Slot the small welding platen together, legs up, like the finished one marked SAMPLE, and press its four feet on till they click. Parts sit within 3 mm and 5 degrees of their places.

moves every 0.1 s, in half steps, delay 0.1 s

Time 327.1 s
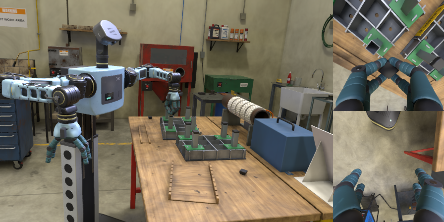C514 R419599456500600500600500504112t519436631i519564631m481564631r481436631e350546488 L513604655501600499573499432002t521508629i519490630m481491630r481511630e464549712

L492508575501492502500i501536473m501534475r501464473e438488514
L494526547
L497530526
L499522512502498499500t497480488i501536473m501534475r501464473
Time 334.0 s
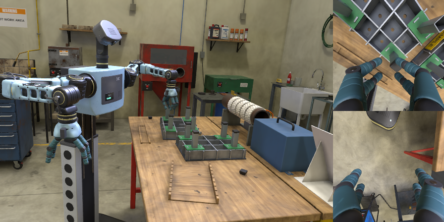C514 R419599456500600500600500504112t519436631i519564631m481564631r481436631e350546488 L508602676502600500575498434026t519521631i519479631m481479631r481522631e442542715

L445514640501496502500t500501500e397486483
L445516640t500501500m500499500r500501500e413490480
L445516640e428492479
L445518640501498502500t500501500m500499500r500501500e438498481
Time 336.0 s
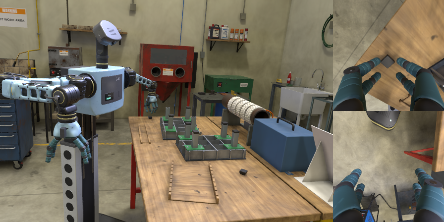C514 R419599456500600500600500504112t519436631i519564631m481564631r481436631e350546488 L472637769500600499579499439033t519525631i519475631m481475631r481525631e426555714

hold
hold
hold
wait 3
L497512495
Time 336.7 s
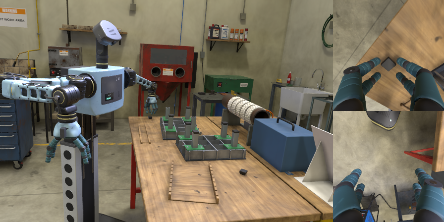C514 R419599456500600500600500504112t519436631i519564631m481564631r481436631e350546488 L472638769500600500579500439033t519525631i519475631m481475631r481525631e427556715

L496526491500498500500
L493538490
L496540491t500495500i500505500m500504500r500495500
L497538495
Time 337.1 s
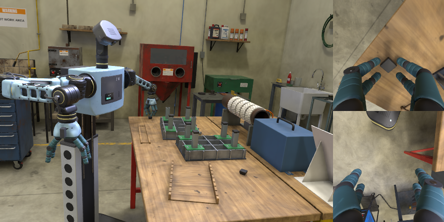C514 R419599456500600500600500504112t519436631i519564631m481564631r481436631e350546488 L471642768500600500580500440033t519524631i519476631m481475631r481525631e426557714

L499534498t500495500m500504500r500495500
L499524498t500495500i500505500m500504500r500495500
Lt500495500i500505500m500504500r500495500
Lt500495500i500505500m500504500r500495500
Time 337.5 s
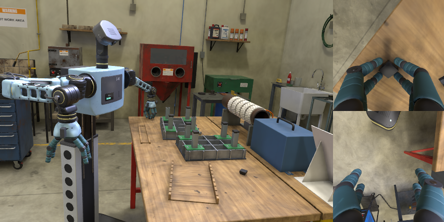C514 R419599456500600500600500504112t519436631i519564631m481564631r481436631e350546488 L471648768500600499580500440020t519518631i519481631m481480631r481519631e428560715

Lt500495500i500505500m500504500r500495500
Lt500495500i500505500m500504500r500495500
L500498500501500502500t500495500i500505500m500504500r500495500
Lt500499500i500499500m500504500r500499500
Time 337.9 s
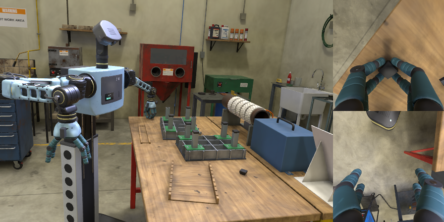C514 R419599456500600500600500504112t519436631i519564631m481564631r481436631e350546488 L471648768500600500580500440010t519512631i519486631m481484631r481514631e428560715

Lt500494497i500509496m500508497r500491496
Lt500484492i500525487m500524489r500475487
L502496499t500476486i500536476m500534478r500464476
L501482497t499482490i500529483m500528484r500472483e490498498
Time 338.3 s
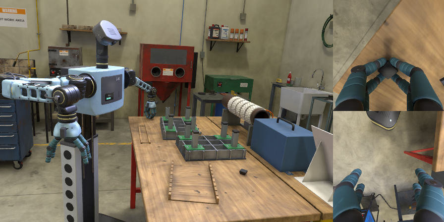C514 R419599456500600500600500504112t519436631i519564631m481564631r481436631e350546488 L471648768499600500580501440004t519509630i519489630m481487630r481511630e428560715

L504464494i500526484r500474484
L514438482t498485492i500525485r500475485
L526420467t499483491i500527483m500526484r500474484
L546406447500502500500t499480489i500531480m500530481r500470481
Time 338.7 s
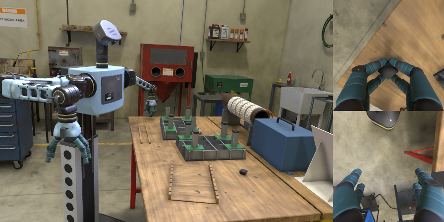C514 R419599456500600500600500504112t519436631i519564631m481564631r481436631e350546488 L472642767499600500580501440001t520508629i519490630m481489629r481509630e426558714

L558402432t498478486i500534475m500533477r500467476
L568402421499504498500t498477486i500536474m500534476r500465474e484456494
L571402417e491462495
L572402414497504499500e498468496
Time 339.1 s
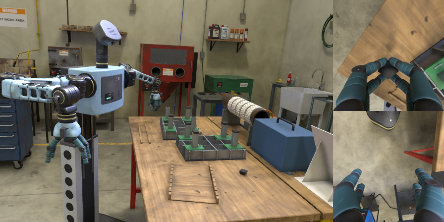C514 R419599456500600500600500504112t519436631i519564631m481564631r481436631e350546488 L481626756500600501579501439002t520508629i519490630m481489629r481510630e422549714

L572404414e509474500
L574406414498504501500
L575412411
L576424413
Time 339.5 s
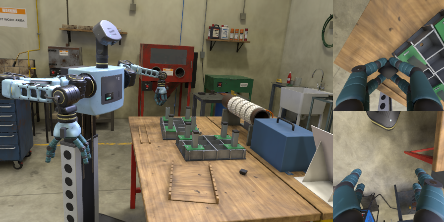C514 R419599456500600500600500504112t519436631i519564631m481564631r481436631e350546488 L493611743500600501578500437002t520508629i519490630m481489629r481510630e423544713

L570442415498502501500
L560472427
L547498442497502499500e532506507
L533520462i501536473m501534475r501463473e525512506
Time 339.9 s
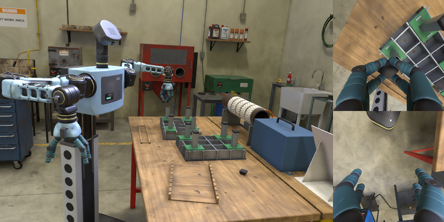C514 R419599456500600500600500504112t519436631i519564631m481564631r481436631e350546488 L505603729500600501577501437002t520508629i519490630m481489629r481510630e430542714

L517528481499502498500t498482490i501530480m501528482r501469480
L507524492t498485492i501527484m501525486r501473484
Li501527484m501525486r501473484
L499504498i501527484m501525486r501473484
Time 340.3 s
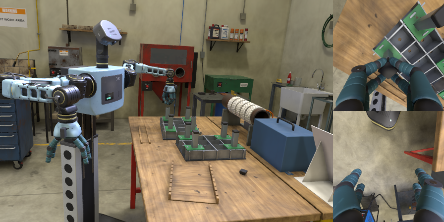C514 R419599456500600500600500504112t519436631i519564631m481564631r481436631e350546488 L507606726500600500577500436002t520508629i519489630m481489630r481511630e432543715

Li501527483m501525485r501472483
Li501527484m501525485r501472483
hold
Li501527483m501525485r501472483
Li501527483m501525485r501472483
Li501527483m501525485r501472483
Li501527483m501525485r501472483
Li501527484m502525485r501472483
Li502527484m502525485r502472483
Lt497485493i502527484m502525485r502472483
Li502528484m502525485r502472483
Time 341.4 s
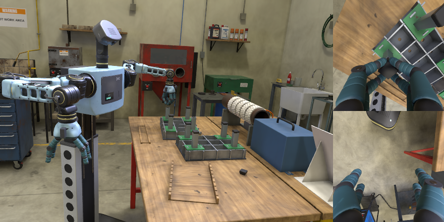C514 R419599456500600500600500504112t519436631i519564631m481564631r481436631e350546488 L507606726501600500577500436003t520508629i519489630m481488630r481510630e432543715

Li502527484m502526485r502472483
L497508499502504499500i502527483m502526485r502472483
L496514497504506498500t498484492i502528483m502526485r502472483
L496522497504506498500i502528483m502526485r502472483
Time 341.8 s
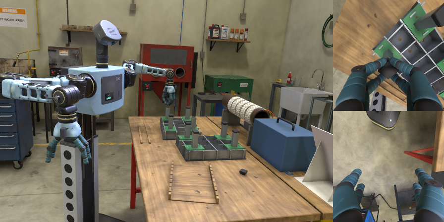C514 R419599456500600500600500504112t519436631i519564631m481564631r481436631e350546488 L507607726501600501576500435003t520508630i519489630m481488630r481510630e432543715

L497522499i502528483m502526485r502472483
L497522499i502527484m502526485r502472483
L500518500i502527484m502526485r502472483
L499516498i502528484m502526485r502472483
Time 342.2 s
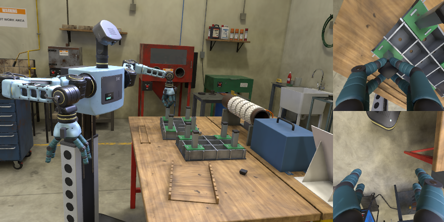C514 R419599456500600500600500504112t519436631i519564631m481564631r481436631e350546488 L506611726501600502575500434003t520508630i519489630m481488630r481510630e431543715

L500514500i502528483m502526485r502472483
L500514500i502528483m502526484r502472483
L500512500i502527484m502526485r502472483
L499510498i502527484m502526485r502472483
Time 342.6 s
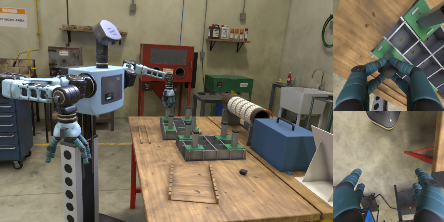C514 R419599456500600500600500504112t519436631i519564631m481564631r481436631e350546488 L507613726501600502575500434003t520508630i519489630m481488630r481510630e432543715

Li502527484m502526485r502472483
L500506500t498482490i502531480m502529481r502469479
Lt497480488i502534476m502532478r502466476
Lt497477486i502537473m502535474r502463472
Li502537473m502535475r502463473
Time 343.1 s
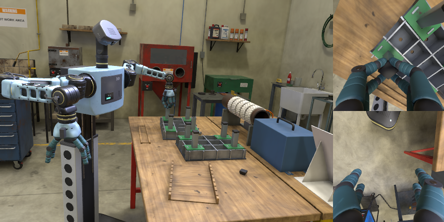C514 R419599456500600500600500504112t519436631i519564631m481564631r481436631e350546488 L506613726501600502575500434002t520508629i519490630m481489629r481510630e432543715

L500508500i502537473m502535475r502463473
L500514500i502537473m502535475r502463473
L500520500t497478487i502537473m502535475r502463473
L500524500i502537473m502535475r502463473
L501524502i502537473m502535475r502463473
L501524502t499476485
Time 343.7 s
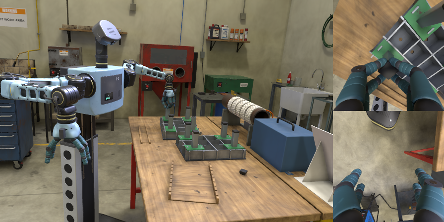C514 R418599456500600501600500504112t519436631i519564631m481564631r481436631e350546488 L506614725502600502575500434002t520508629i519490630m481489629r481510630e432543715

L502520504
L502512504
L502506504
L502504504
L501502502
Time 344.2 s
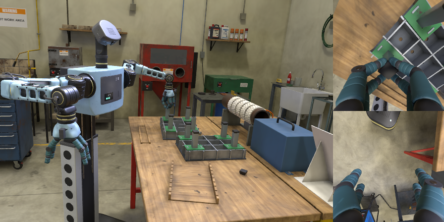C514 R418599456500600500600500504112t519436631i519564631m481564631r481436631e350546488 L506614725501600502575500434002t521507629i519490630m481489629r481510630e432543715

hold
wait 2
L501500502t499488494i500521489m500519490r500479489
Lt500500499i500499500m500500499r500499500
L501498502t500502500i500498500m500498500r500502500
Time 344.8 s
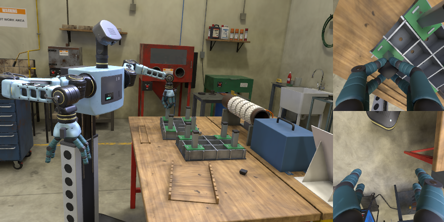C514 R419599456500600500600500504112t519436631i519564631m481564631r481436631e350546488 L506614726501600502575500434003t521508629i519489630m481489629r481511630e432543715

L500498500t500504500i500496500m500497500r500504500
L500486500t499509501i500493500m500492501r500508500e496504500
L500472500t499511501i500492500m500490501r500509500e496504500
L500450500t498510501m500491501r500508500e493500499
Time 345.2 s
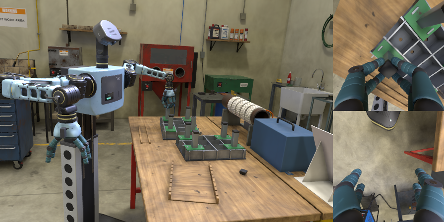C514 R419599456500600500600500504112t519436631i519564631m481564631r481436631e350546488 L507613726501600502575500434016t520515630i519483630m481483630r481516630e432543715

L500436500t499504501i500497501m500497501r500504501e490496498
L497436499t499501501m500501501r500501501
L497448499
L500468500r500499500
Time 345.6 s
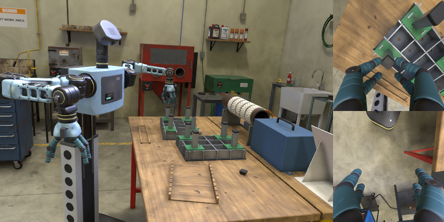C514 R419599456500600500600500504112t519436631i519564631m481564631r481436631e350546488 L506603726502600502575500434027t519521631i519478631m481478631r481522631e430543715

L500484500
hold
hold
hold
B502499499
